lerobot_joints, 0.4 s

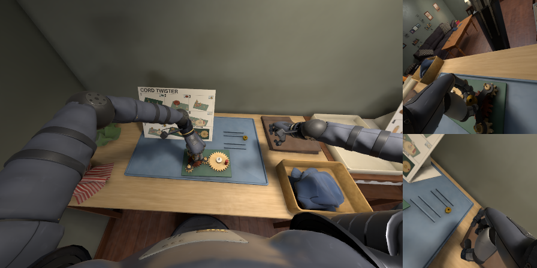R joints 93 84 -122 113 45 -36 55, 470 -408 145, 0 0 -100, 100 0 0, 18, tips 17 24 106, 17 70 108, 6 43 74, -10 40 66, -21 39 60. L joints 88 3 -132 67 -28 59 65, 452 -12 77, 0 0 -100, 83 56 0, 19, tips 17 -29 124, 24 -61 125, 6 -63 125, -10 -43 56, -22 -42 51. Torso joints 789. Camera 125 -8 692, 60 -7 -79, -12 -99 0
{"right_j1.pos": 93.3, "right_j2.pos": 84.5, "right_j3.pos": -122.0, "right_j4.pos": 113.5, "right_j5.pos": 44.6, "right_j6.pos": -35.6, "right_j7.pos": 54.6, "right_grip.pos": 19, "right_thumb_x.pos": 16.9, "right_thumb_y.pos": 23.5, "right_thumb_z.pos": 106.3, "right_index_x.pos": 16.8, "right_index_y.pos": 70.4, "right_index_z.pos": 107.9, "right_middle_x.pos": 6.2, "right_middle_y.pos": 43.2, "right_middle_z.pos": 74.2, "right_ring_x.pos": -10.0, "right_ring_y.pos": 40.0, "right_ring_z.pos": 66.2, "right_little_x.pos": -21.2, "right_little_y.pos": 38.7, "right_little_z.pos": 59.5, "left_j1.pos": 88.0, "left_j2.pos": 3.5, "left_j3.pos": -132.1, "left_j4.pos": 66.8, "left_j5.pos": -27.9, "left_j6.pos": 58.7, "left_j7.pos": 65.2, "left_grip.pos": 20, "left_thumb_x.pos": 16.5, "left_thumb_y.pos": -28.7, "left_thumb_z.pos": 124.4, "left_index_x.pos": 24.1, "left_index_y.pos": -61.5, "left_index_z.pos": 124.9, "left_middle_x.pos": 5.5, "left_middle_y.pos": -63.5, "left_middle_z.pos": 124.6, "left_ring_x.pos": -10.4, "left_ring_y.pos": -42.9, "left_ring_z.pos": 56.1, "left_little_x.pos": -22.2, "left_little_y.pos": -42.1, "left_little_z.pos": 50.5, "t1.pos": 788.6}

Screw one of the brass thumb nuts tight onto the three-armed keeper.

{"right_j1.pos": 93.4, "right_j2.pos": 84.5, "right_j3.pos": -122.1, "right_j4.pos": 113.5, "right_j5.pos": 44.7, "right_j6.pos": -35.7, "right_j7.pos": 54.5, "right_grip.pos": 19, "right_thumb_x.pos": 16.8, "right_thumb_y.pos": 23.6, "right_thumb_z.pos": 106.2, "right_index_x.pos": 16.8, "right_index_y.pos": 70.0, "right_index_z.pos": 107.1, "right_middle_x.pos": 6.2, "right_middle_y.pos": 43.3, "right_middle_z.pos": 74.3, "right_ring_x.pos": -10.1, "right_ring_y.pos": 39.5, "right_ring_z.pos": 65.6, "right_little_x.pos": -20.9, "right_little_y.pos": 38.7, "right_little_z.pos": 59.5, "left_j1.pos": 77.0, "left_j2.pos": -5.5, "left_j3.pos": -114.4, "left_j4.pos": 50.9, "left_j5.pos": -60.4, "left_j6.pos": 91.5, "left_j7.pos": 40.5, "left_grip.pos": 4, "left_thumb_x.pos": 16.1, "left_thumb_y.pos": -50.2, "left_thumb_z.pos": 117.3, "left_index_x.pos": 21.9, "left_index_y.pos": -53.1, "left_index_z.pos": 122.2, "left_middle_x.pos": 5.7, "left_middle_y.pos": -54.2, "left_middle_z.pos": 121.1, "left_ring_x.pos": -10.7, "left_ring_y.pos": -42.3, "left_ring_z.pos": 56.0, "left_little_x.pos": -21.5, "left_little_y.pos": -41.3, "left_little_z.pos": 50.9, "t1.pos": 787.8}
